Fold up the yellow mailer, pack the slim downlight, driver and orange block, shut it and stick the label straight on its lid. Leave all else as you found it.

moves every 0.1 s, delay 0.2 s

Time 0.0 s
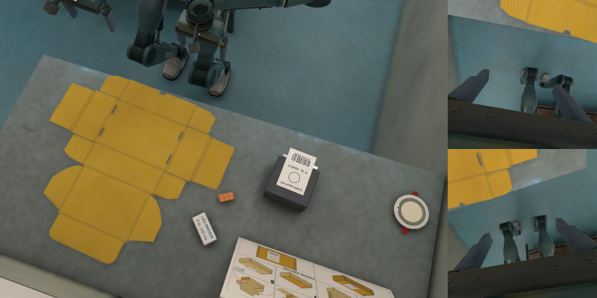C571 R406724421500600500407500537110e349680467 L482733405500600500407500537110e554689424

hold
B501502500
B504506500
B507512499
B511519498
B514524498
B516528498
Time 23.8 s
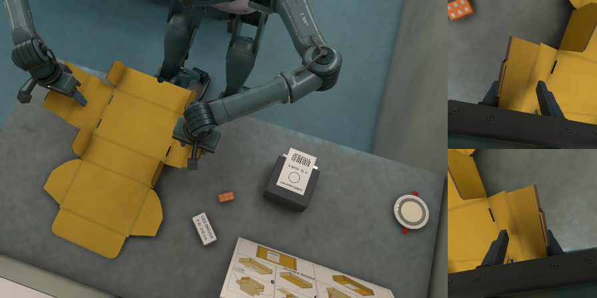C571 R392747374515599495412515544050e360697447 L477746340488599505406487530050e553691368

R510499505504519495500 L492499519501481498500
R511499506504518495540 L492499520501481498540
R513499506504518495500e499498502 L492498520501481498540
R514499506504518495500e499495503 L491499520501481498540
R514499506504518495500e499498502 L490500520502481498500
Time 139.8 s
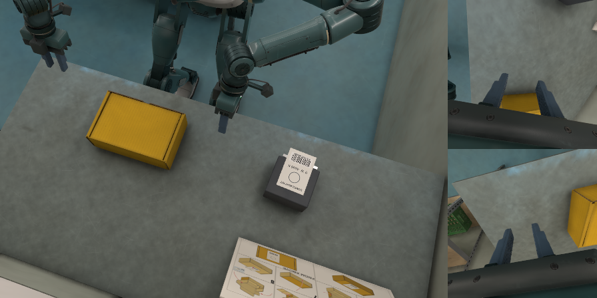C571 R379738395493597477595500469033e343676470 L498741353487594467468465412049e578681400

L551501486489500503500
L552501486489500504500
L552501487489501504500
L551501488489501503500
L551501487489501503500
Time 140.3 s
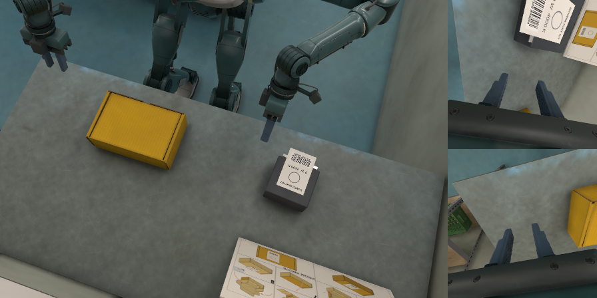C571 R380738395493597477595500469033e343676470 L526741346479584449470445422049e597704423

L548501488490501503500
L530500493494500502500
L510500498
hold
hold
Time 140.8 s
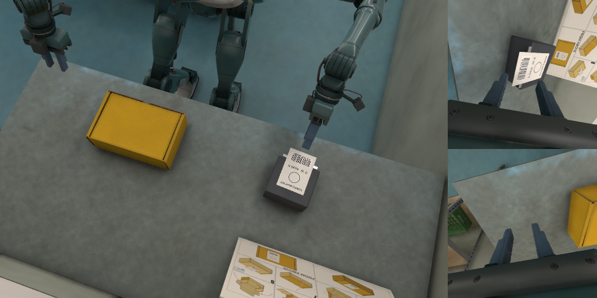C571 R380738395492597477595500469033e343676470 L552741340473571435473430434049e600717442

hold
hold
hold
L499499500
hold
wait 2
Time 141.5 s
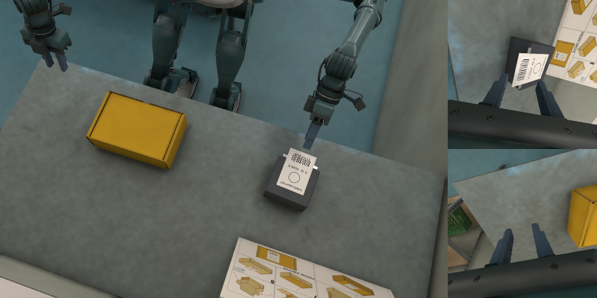C571 R380738395492597477595500469033e343676470 L553741340473571435473429435049e600717442

L497506493
L495513487
L494516484
L494514486
L496508492
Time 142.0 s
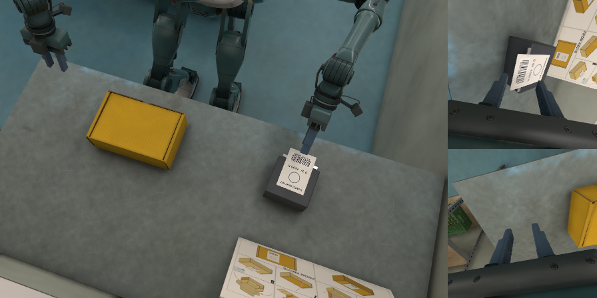C571 R380738395492597477595500469033e343676470 L551745336473571435473429434049e600715439

L499503497
hold
L500500500500500500492
hold
L500499500500500500492
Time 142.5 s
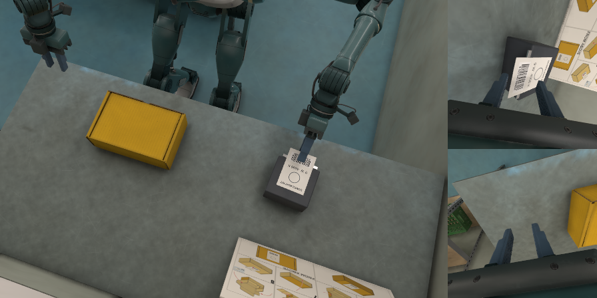C571 R380738395492597477595500469033e343676470 L550748333473571435473429434049e600712435

L500499500500500500492
L500500500499500500492
L500500500499500500492
L500500499500500500500
L499500498500500500492
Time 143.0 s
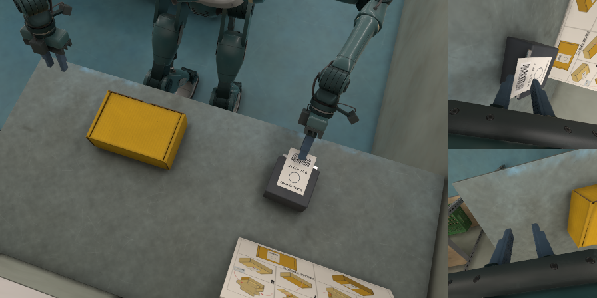C571 R380738395492597477595500469033e343676470 L550748333473571434473429435027e600712436

hold
L499501498500500500492
L500500500500500500500
L500500500500500500496
L500500500
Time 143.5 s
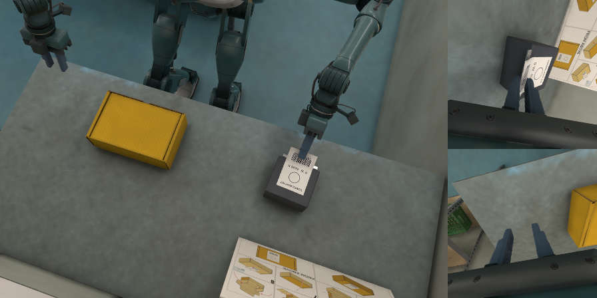C571 R379738395492597477595500469033e343676470 L550748333473571435473429435010e600712435

L500501501500500500497
hold
hold
hold
hold
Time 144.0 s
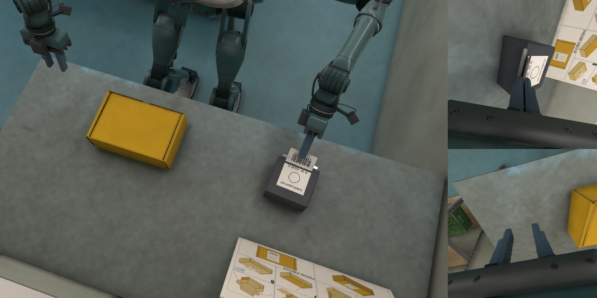C571 R379738395492597477595500469033e343676470 L549746332473569433474428436001e600712435

L501497502
L501488501
L500481500
L499478498
L498480495
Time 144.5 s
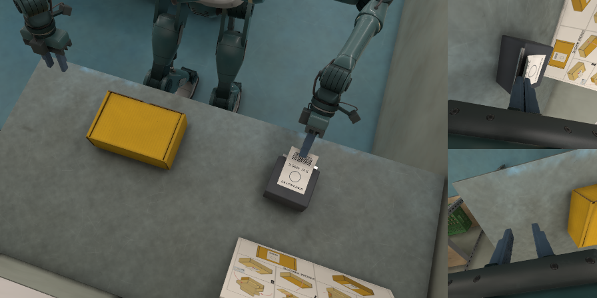C571 R380738395492597477595500469033e343676470 L550743332473570434474429435000e600712435

L498480493
L497480493
L497479493
L498477495
L499475497
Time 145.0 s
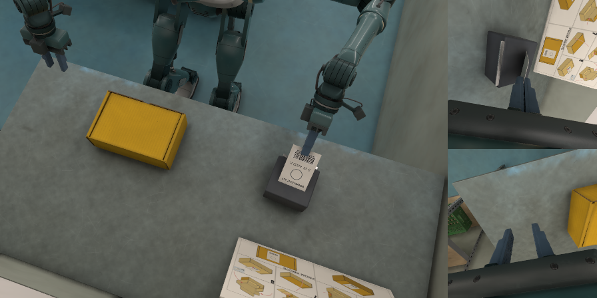C571 R380738395492597477595500469033e343676470 L548732329473571435473429435000e599709431

L499474498
L499476498
L499485498
hold
hold
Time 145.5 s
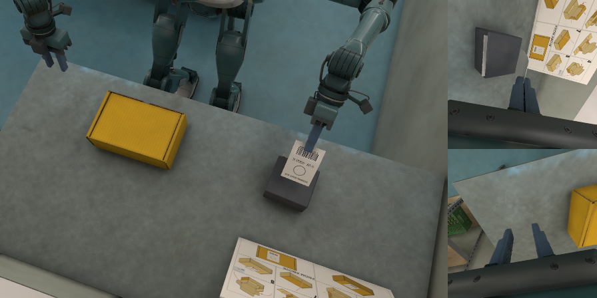C571 R380738395492597477595500469033e343676470 L548719328473571435473429435000e598705426

hold
hold
hold
L501501500
hold
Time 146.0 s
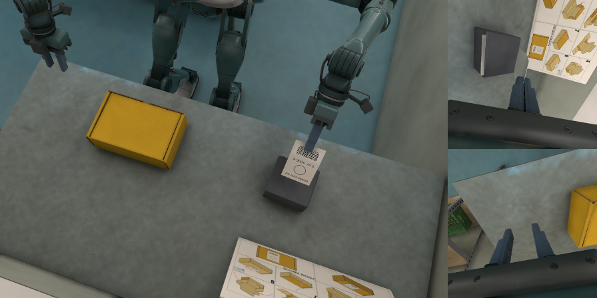C571 R380738395492597477595500469033e343676470 L548719328473571434473429435000e598704426

L501500500
hold
hold
R500504509504500498500 L479500506
R500507518509500497500 L459501511500499500500
R499509522510500497500e495512504 L449501514
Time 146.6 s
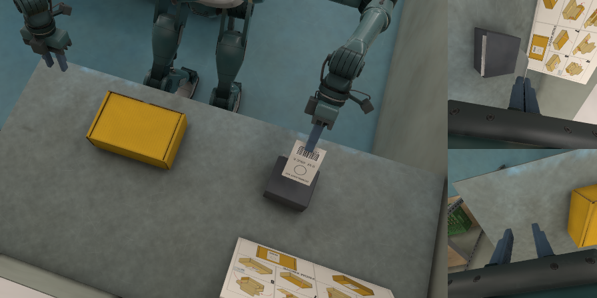C571 R380738395493597478595500469033e343676470 L548719328473571434473429435000e598704426

R500508520509500497500e495513504 L450501514500499500500
R500506513506500498500 L451501514e490481481
L451501514500499501500
L451501513
L450502513
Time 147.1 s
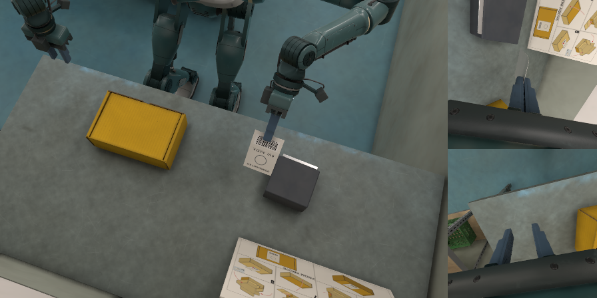C571 R379742404497600492595500469033e342680472 L521719335475570434474429434000e594698418

L451501514500499500500
L451501514e470471471
L451501514e464472471
L451501514500499500500e461474472
L451502514e457477473
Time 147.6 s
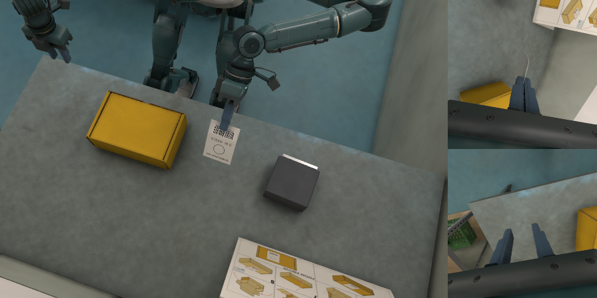C571 R379742404497600492595500469033e342680472 L494720342476570433475429434000e582684402

L451501513500499501500e454479476
L451501513e451481479
L451501514500499500500
L451501514500499500500
L451501514
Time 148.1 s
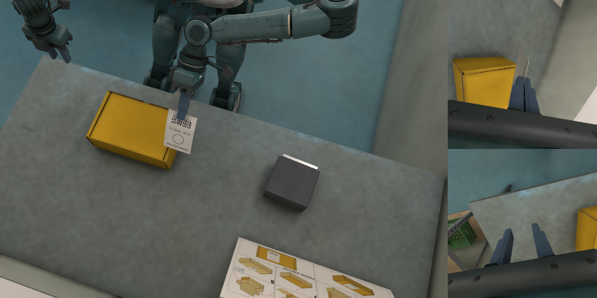C571 R379742404497600492595500469033e342680472 L470721349477570433477429434000e558671389

L451501513500499501500e447491493
L452501513e447492497
L451501514
L455501513500500500500
L472501508
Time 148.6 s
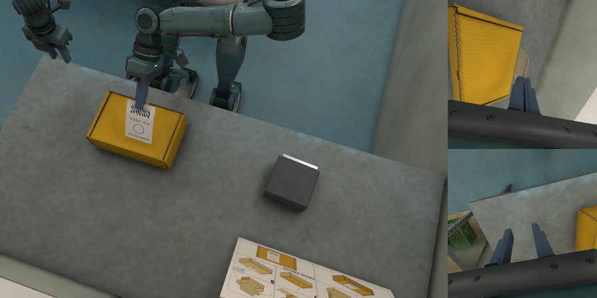C571 R379742404497600492595500469033e342680472 L441722357478570432478429433000e529666383

L490500503
hold
hold
hold
hold
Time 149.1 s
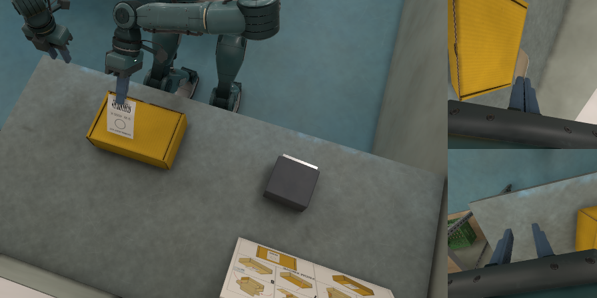C571 R380742404497600492595500469033e342680472 L431722360478570432478429433000e515666383

hold
R500500501
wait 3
L500512500
L500524502
L502527508498500501500
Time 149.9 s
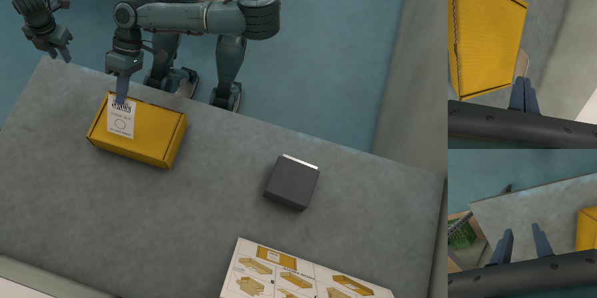C571 R379742404497600492595500469033e341680472 L431722360478570432478429433000e515666383

L504524514496500501500
L505524517493500502500
L505527515491500503500e483507500
L504525512489500503500
L503522510489500503500
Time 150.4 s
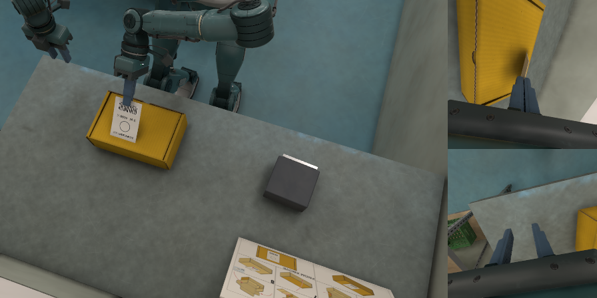C571 R379742404497600492595500469033e342680472 L433735365477566428480425437000e512671381

L502518507491500503500
L501512504493500503513
hold
L500500501
L502498506501499499500
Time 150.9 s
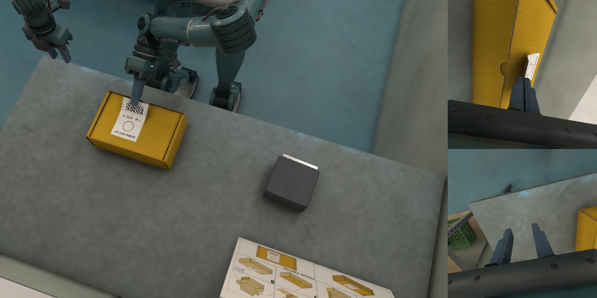C571 R379742404497600492595500469033e341680472 L434746370473550418485414452004e502676381

L504497512502500499500
L505496515504500499500
L505493515507500498495
L502486506510500496500
L499481495513500495497
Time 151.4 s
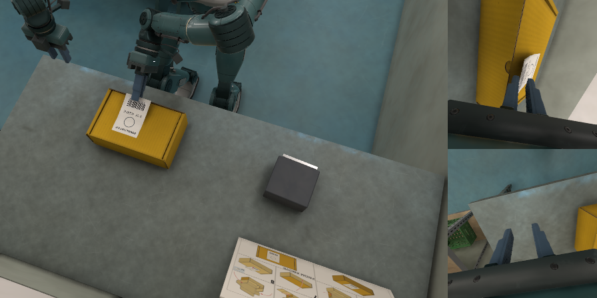C571 R379742404497600492595500469033e341680472 L435745373474552419484414451013e502675382

L496488486514500496500
L494501481513500496500
L494514481509500497500
L495521485505500499500
L497522492
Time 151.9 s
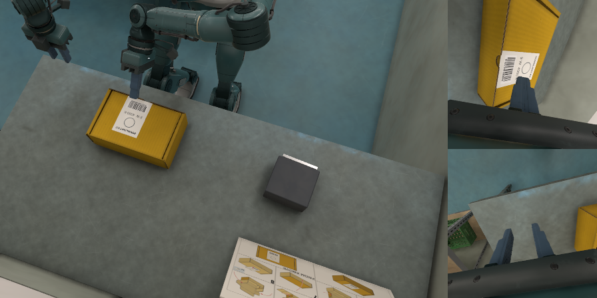C571 R379742404497600492595500469033e341680472 L435739372478569431479428434000e511673380

L499517497
L499502498
L498489494
L495488483e503494502
L492496474e500499501
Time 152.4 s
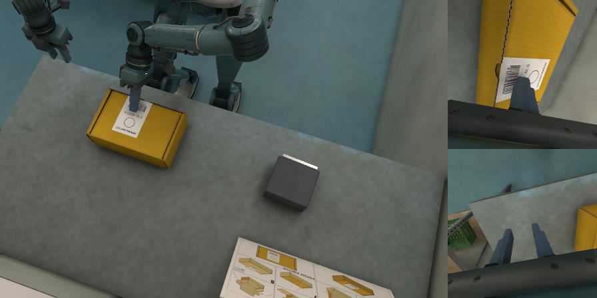C571 R379742404497600492595500469033e341680472 L433748366480574436478433429000e510678378

L494508479
L497514489
L498503494
L497489493
L495489484
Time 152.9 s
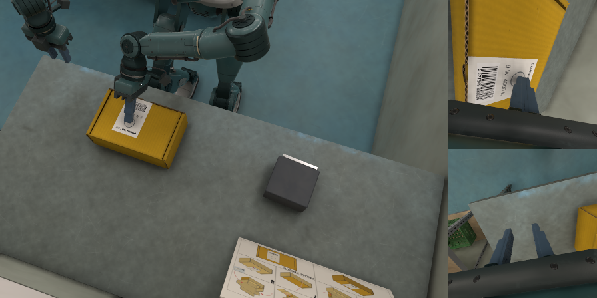C571 R379742404497600492595500469033e342680472 L431748357480574436478433429000e510679378

L493497476
L494508480
L497513490
L499498500
L501481504
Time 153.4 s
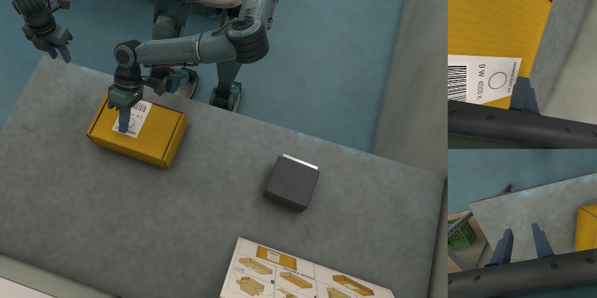C571 R379742404497600492595500469033e342680472 L428746349480574436478433429000e510680378

L501482503
hold
L500499500
hold
hold
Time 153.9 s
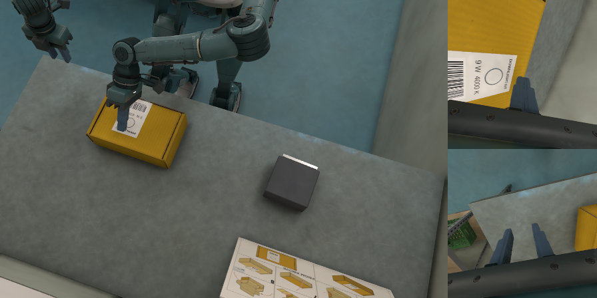C571 R379742404497600492595500469033e342680472 L428742350479574436478433429000e511678378

hold
L506502522500502500500
L513503544500503500500
L516505551e501490504
L515509544
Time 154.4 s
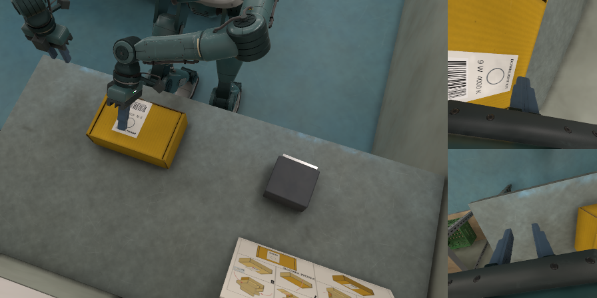C571 R379742404497600492595500469033e342680472 L429742353479574437477433429000e511678378

L510514529
L504517513
L501512504
L500505501
hold
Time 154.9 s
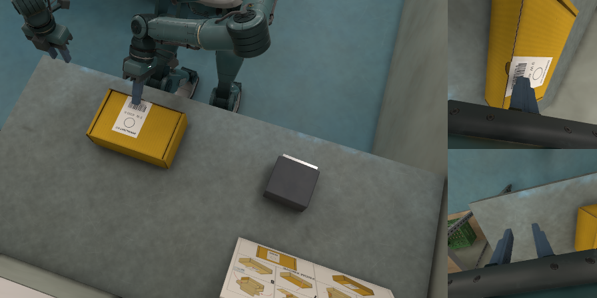C571 R379742404497600492595500469033e342680472 L435748372478574436476433430000e510677379

hold
L505484499501500499500
L511469497503500499540
R500499500 L523467494503500499540
L534476493504500499540
L539481492504500499540e548489505
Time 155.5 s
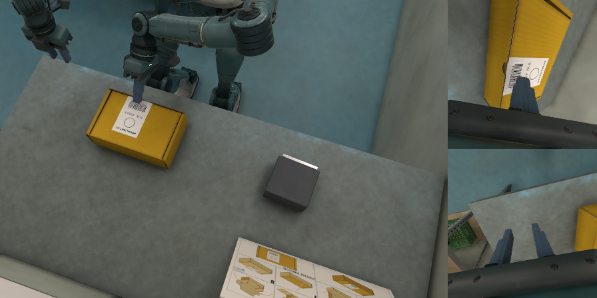C571 R379742404497600492595500469033e342680472 L437742371478575438476434429000e514674380

L540483492503500499540
L541483492503500498540
L541483492503500498532
L540482492503500499500
L537484493503499499500
